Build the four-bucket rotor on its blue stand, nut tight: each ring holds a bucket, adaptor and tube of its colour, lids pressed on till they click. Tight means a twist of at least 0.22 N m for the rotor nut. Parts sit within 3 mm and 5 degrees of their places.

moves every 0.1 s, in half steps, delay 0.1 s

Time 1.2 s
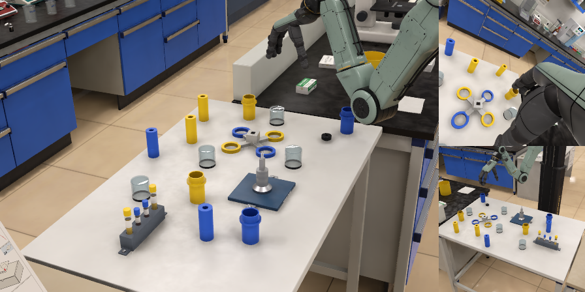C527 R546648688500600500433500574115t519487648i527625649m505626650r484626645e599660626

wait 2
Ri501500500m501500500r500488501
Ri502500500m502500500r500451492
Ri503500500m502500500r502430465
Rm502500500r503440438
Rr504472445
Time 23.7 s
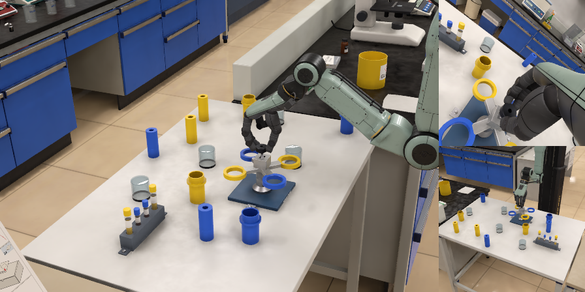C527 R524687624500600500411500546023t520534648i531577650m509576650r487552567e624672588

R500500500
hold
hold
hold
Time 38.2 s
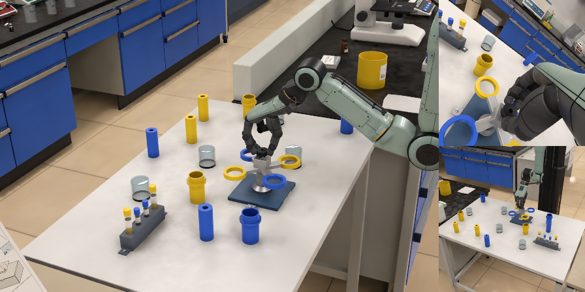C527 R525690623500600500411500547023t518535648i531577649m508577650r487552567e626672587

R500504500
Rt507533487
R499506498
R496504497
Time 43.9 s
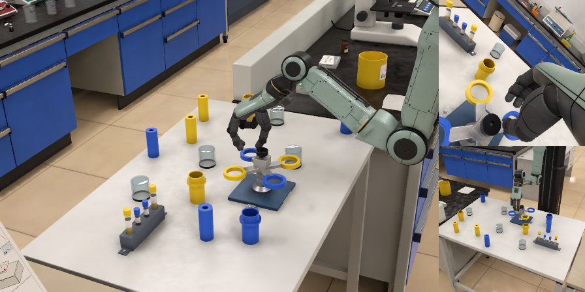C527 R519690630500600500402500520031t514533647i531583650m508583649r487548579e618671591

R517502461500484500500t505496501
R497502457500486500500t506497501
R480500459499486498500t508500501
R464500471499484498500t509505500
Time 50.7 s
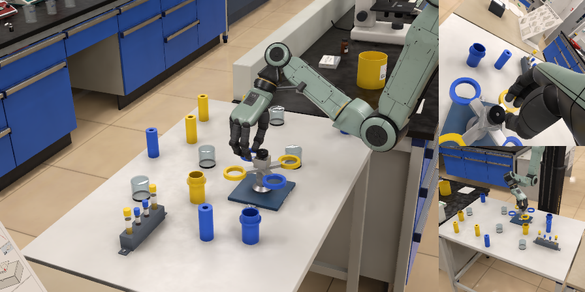C527 R519691624500600499427499431024t513541645i531583650m508584649r487548579e603668603

R517502456t505490502
R492502457500498500500t507497501
R472502465t509504501
R457500481497496499500t508511500
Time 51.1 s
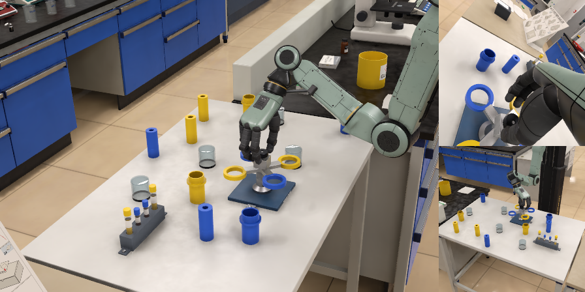C527 R523691616500600501429500430051t515513649i531583650m508584649r487548579e607669599

R452500501t503518499
R456500524501496502500t496523498
R468500540t488527497
R487500546500496504500t479529497
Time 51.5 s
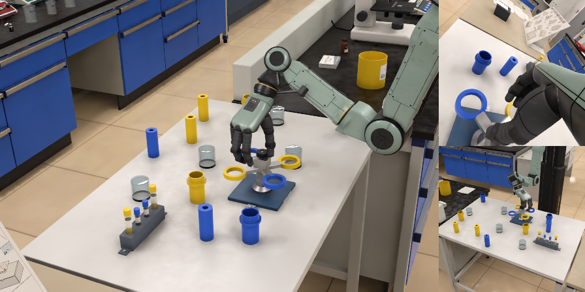C527 R518691616502600500429501429053t539511649i531583650m508584649r487548579e602668601

R504500545500494504500t473528497
R518500533502492504500t470527496
R529500515t479528494
R526500498500496500500t491518495
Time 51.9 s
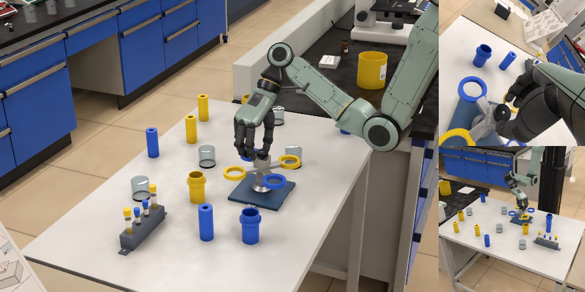C527 R522691624500600500431500428034t519530648i531583650m508584649r487548579e603668604

Rt497509497
Rt501504499
Rt504502500
R497498495t505499501
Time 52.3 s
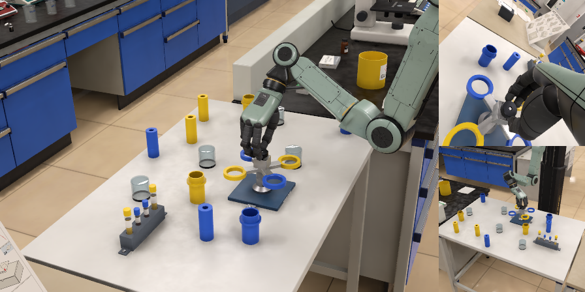C527 R525692625500600500432500427023t507541645i531584650m508584649r487548579e605668603

R498498472t507497501
R499498452t509496502
R489500445t513500501
R473502453t516508500
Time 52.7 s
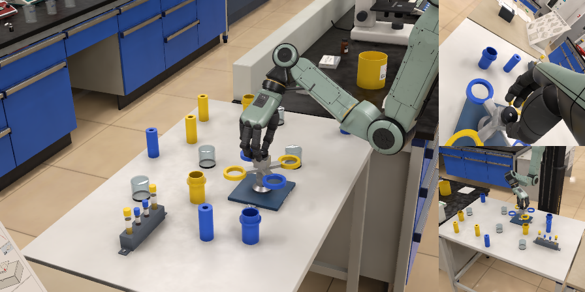C527 R525691621500600500432500427039t507526648i531584650m508584649r487548579e606669601

R456502474t511516498
R447500501t502517497
R456500528t496513498
R475500545t493503500
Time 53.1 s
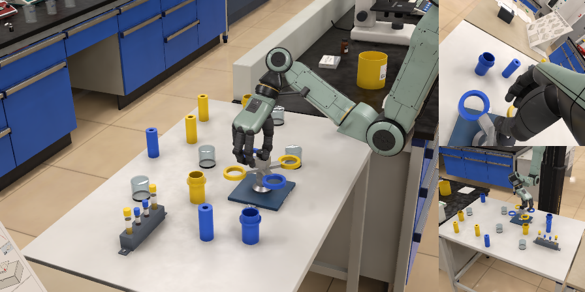C527 R518691614500600500432500427030t531534647i531583650m508584649r487548579e603668601

R505500547t493496501
R529500537t493491502
R549502523t495485504
R556504510t499481505
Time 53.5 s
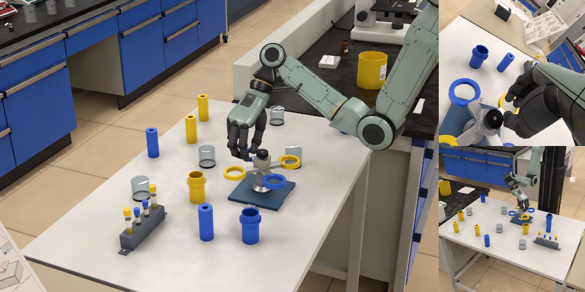C527 R518691623499600500432499427018t516546644i531583650m508584649r487548579e602667604

R541506502t505480505
Rt506489502
Rt503499500
Rt501503499
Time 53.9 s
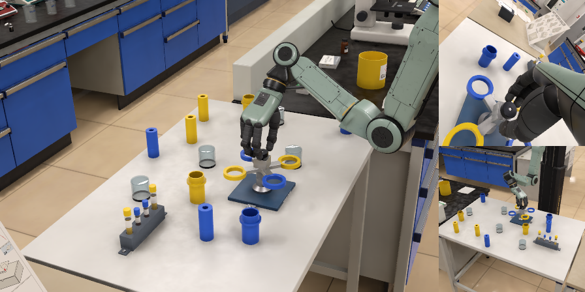C527 R525691624499600500432499427040t518525650i531584650m508584649r487548579e605668603

R498500501t500504499
hold
R503498501
Rt500501500
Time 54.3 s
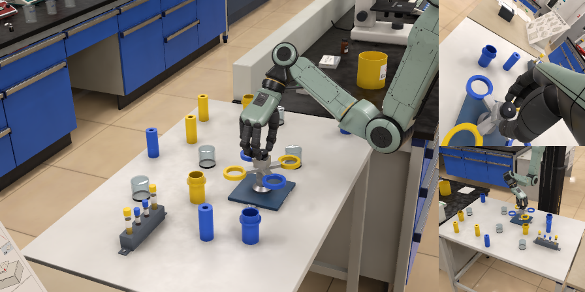C527 R525691624500600500432500427037t519528649i531583650m508584649r487548579e605668603

hold
hold
hold
hold
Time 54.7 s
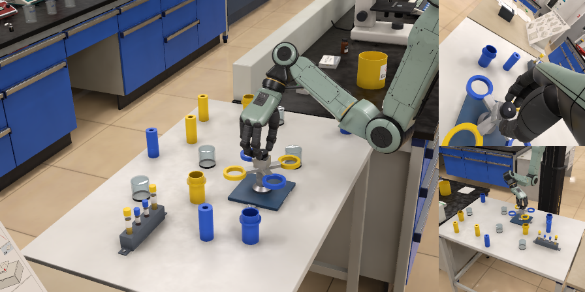C527 R525691624500600500432500427036t519528649i531583650m508584649r487548579e605668603

Rt500503500i500497500m500497500
Rt500507500i500493500m500494500
Rt500510500m500491500
Rt500503499i499498499m500500499
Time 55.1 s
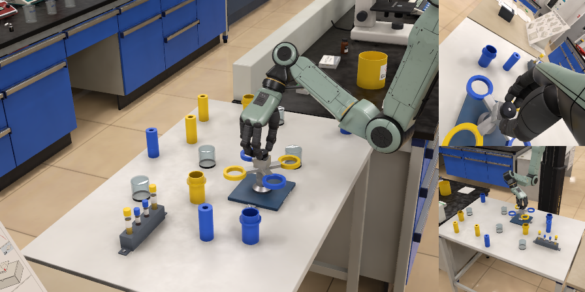C527 R525691624500600500432500427031t519531649i531582650m508581649r487548579e605668603

Rt501514495i498493497m500496497r500501498
Rt503529489i498485495m500489494r500500496
R501498502t504537485i498480494m499483493
Rt504535486r500500497
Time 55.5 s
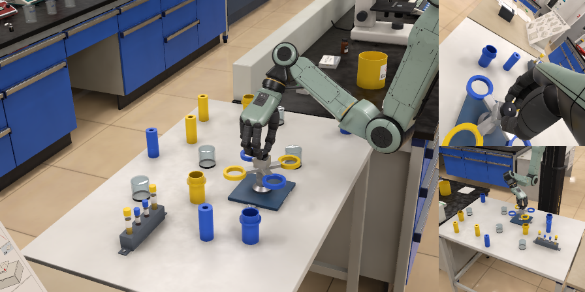C527 R525692624500600500432500427024t520537647i531581649m508579648r487548577e605668603

R500498500500512500500t504536485i496478493m499482493r500500497
R500498500500536500500i496478493m500482493r500500497
R500498500500552500500r500501497
R501498502500558500500r500501497
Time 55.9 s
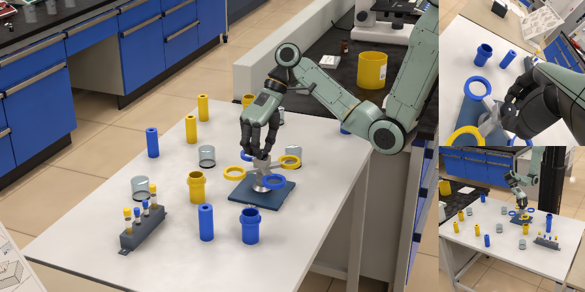C527 R525691624500600499423500436023t518537648i531580649m507578648r487548573e608669601

R499498503501546502500
Rt510537484r500501497
R498498505502506499500
hold
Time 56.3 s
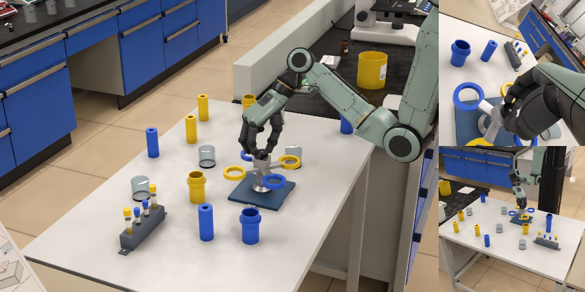C527 R525691624500600500408500461022t515537647i532578649m508579649r487550569e614671595

Rt512537484m499481492r500502498
Rt506520494i498490497m499490497r500501499
Rt499500500i500499500m500499500r500499501
Rt499500500i500501500m500501500
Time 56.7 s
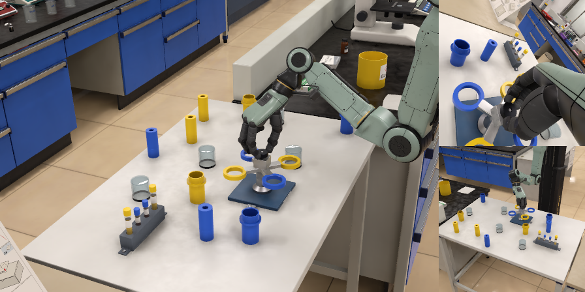C527 R525691624500600500408500462023t515536648i532579650m508579649r487551568e614671595

Rt500499500r500499501
Ri499500500m500501500
R501498502t500500499i499500500m500501500
R501494502t500495500i499503500m500505500r500500501
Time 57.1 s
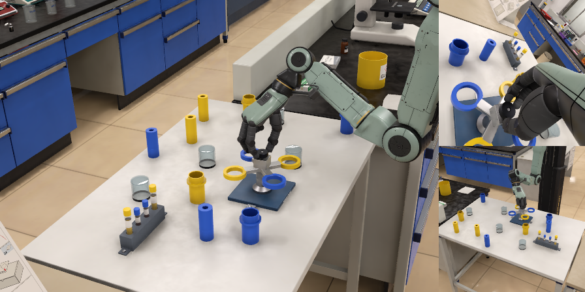C527 R525691624500600500407500462028t515534648i532582650m508580649r487550569e614671596

R500490500t502489500i499508499m500509500r500499505
R500478500t503487501i499513499m500511500r500499507
R495462498500502500500t503488501i499513500m500512501r500499507
R482458495500506500500t502489500i500511500m500512500r500500505
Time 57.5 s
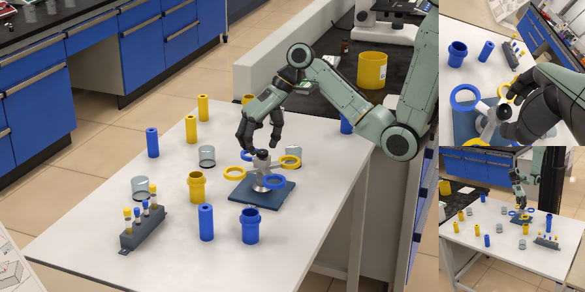C527 R525686624500600500407500463053t518521648i531594649m508592650r487549576e612670597

R463464493500512500500i500505500m500508500r500500504
R441482489500518500500t501495500i500501500m500503500
R422502487500524500500
R412516483500528500500m500499500
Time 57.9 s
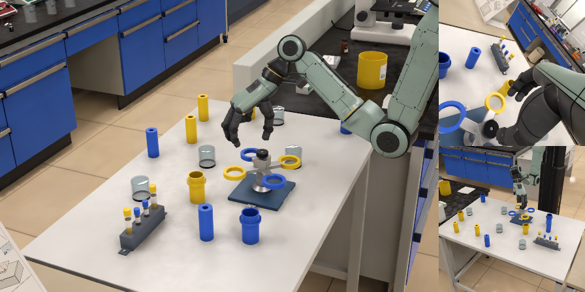C527 R515681623500600500404500473066t519514648i531599650m508600650r487549579e607669599

R406524481501530502500
R404528482502532504500
R405530484500532504500
R414532484499528503500
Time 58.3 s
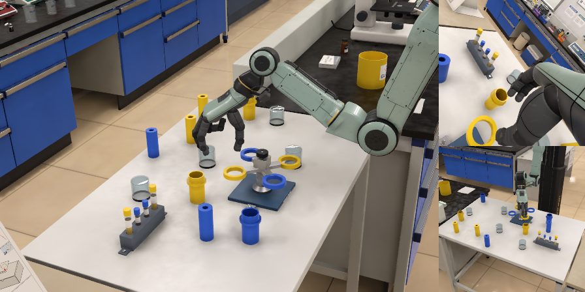C527 R494687619501600500400501496066t519513649i531599650m508599650r487549580e598667598

R429536486501524502500
R449536491502518504500
R471534496502510504500
R488528499
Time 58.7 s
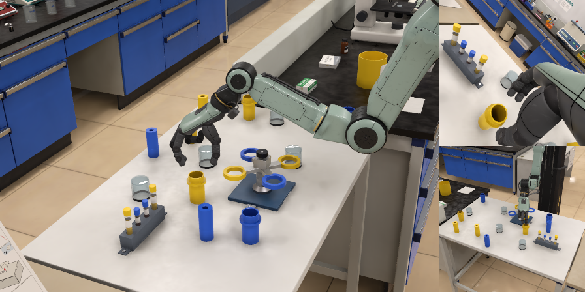C527 R480694616501600500401501512066t519513649i531599650m508599650r487549580e589664597

R498514501
hold
hold
hold
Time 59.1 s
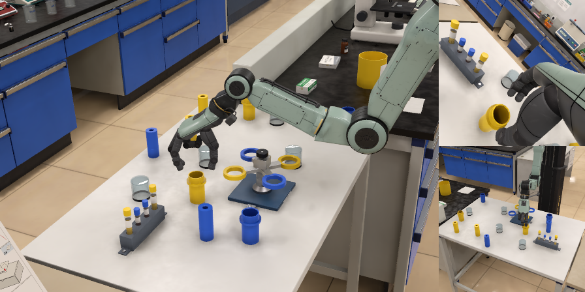C527 R479697616500600500401500513066t519513649i531599650m508599650r487549580e589664596

hold
R500500500
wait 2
R500520496t500504500i500496500m500497500
R500538491t500507500i500493500m500493500
R501536493t500510500i500490500m500490500
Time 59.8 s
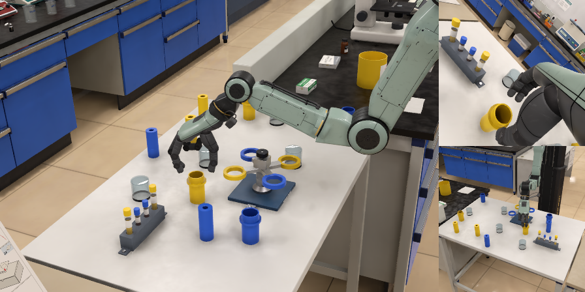C527 R479700615500600500401500513063t519515649i531596650m508597650r487549580e590665596

R501524497t500511500i500489500m500489500
R500514500t500510500i500489500m500489500
Rt500509500i500489500m500489500
R500502500i500494500m500490500
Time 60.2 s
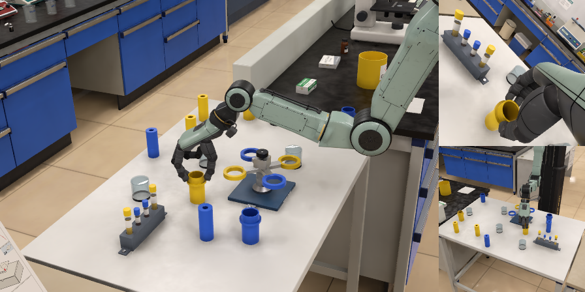C527 R479704615500600500401500513039t519526649i531584650m508584650r487549580e592665595

Rt501511497i499496498m500496498r500500499
Rt503525493i498492497m500492496r500500496
Rt504536488i498486495m499487493
R500498500t503533489r500500496
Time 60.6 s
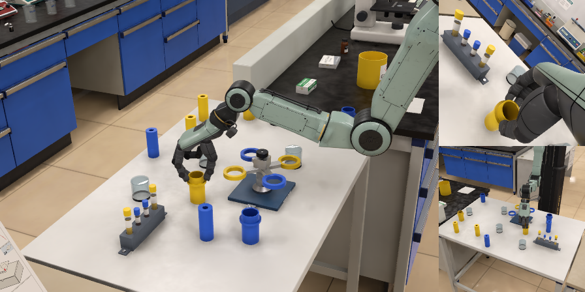C527 R479705615499600500401499513036t520528648i531583649m508583649r487549577e592665595

R500478500t503534489i498482495m499483494r500500497
R500454500500502500500t502533489r500500497
R504432500r500501497
R511420499500502500500
